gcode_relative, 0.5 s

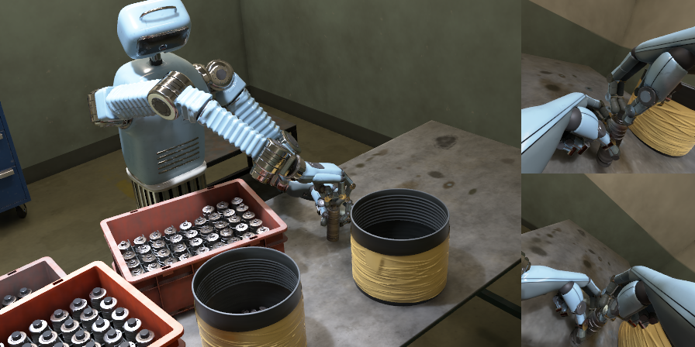R 640 143 918, 0 0 -100, 27 96 0, 9, tips 16 76 127, 25 101 128, 7 102 127, -9 63 62, -21 62 55. L 638 148 855, 71 -47 -53, -51 -86 8, 30, tips 16 -61 127, 26 -107 127, 6 -108 127, -10 -64 58, -22 -63 51. Camera 1718 -819 1793, -72 50 -47, 61 79 -10

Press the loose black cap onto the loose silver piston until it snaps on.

T1 G91 G1 X-0.5 Y-2.0 Z-1.5 A0.0 B0.0 C0.0 S0.0
T2 G91 G1 X0.1 Y-0.4 Z0.0 A0.0 B0.0 C0.0 S15.0
